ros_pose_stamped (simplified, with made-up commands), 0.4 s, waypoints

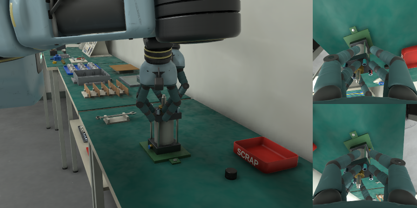R 375 -72 127, 8 20 -98, -94 34 -1, 16, tips 19 -16 131, 19 16 131, -19 16 130, -19 -16 130. L 442 16 129, -8 -20 -98, 94 -35 0, 18, tips 18 18 131, 19 -17 131, -19 -17 131, -19 17 131. Base. Camera 120 -714 359, 35 89 -29, 93 -36 -1
right_pose: {position: {x: 0.3747, y: -0.0724, z: 0.1275}, orientation: {x: -0.570, y: 0.814, z: 0.060, w: 0.091}}
right_gripper: {position: 0.0159}
right_thumb: {thumb_x: 0.0186, thumb_y: -0.0160, thumb_z: 0.1311}
right_index: {index_x: 0.0186, index_y: 0.0161, index_z: 0.1308}
right_middle: {middle_x: -0.0186, middle_y: 0.0158, middle_z: 0.1305}
right_ring: {ring_x: -0.0186, ring_y: -0.0159, ring_z: 0.1304}
left_pose: {position: {x: 0.4417, y: 0.0157, z: 0.1287}, orientation: {x: 0.815, y: 0.569, z: -0.090, w: 0.060}}
left_gripper: {position: 0.0184}
left_thumb: {thumb_x: 0.0185, thumb_y: 0.0176, thumb_z: 0.1310}
left_index: {index_x: 0.0186, index_y: -0.0170, index_z: 0.1306}
left_middle: {middle_x: -0.0186, middle_y: -0.0165, middle_z: 0.1311}
left_ring: {ring_x: -0.0186, ring_y: 0.0165, ring_z: 0.1311}
base: {forward: 0.0000, left: 0.0000, turn_left: 0.000}

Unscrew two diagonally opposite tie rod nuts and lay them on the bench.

right_pose: {position: {x: 0.3634, y: -0.0565, z: 0.1274}, orientation: {x: -0.072, y: 0.991, z: 0.005, w: 0.110}}
right_gripper: {position: 0.0140}
right_thumb: {thumb_x: 0.0186, thumb_y: -0.0135, thumb_z: 0.1310}
right_index: {index_x: 0.0186, index_y: 0.0141, index_z: 0.1309}
right_middle: {middle_x: -0.0186, middle_y: 0.0139, middle_z: 0.1310}
right_ring: {ring_x: -0.0186, ring_y: -0.0137, ring_z: 0.1309}
left_pose: {position: {x: 0.4534, y: 0.0005, z: 0.1278}, orientation: {x: 0.991, y: 0.072, z: -0.111, w: 0.008}}
left_gripper: {position: 0.0157}
left_thumb: {thumb_x: 0.0185, thumb_y: 0.0145, thumb_z: 0.1309}
left_index: {index_x: 0.0186, index_y: -0.0147, index_z: 0.1310}
left_middle: {middle_x: -0.0186, middle_y: -0.0146, middle_z: 0.1308}
left_ring: {ring_x: -0.0186, ring_y: 0.0146, ring_z: 0.1308}
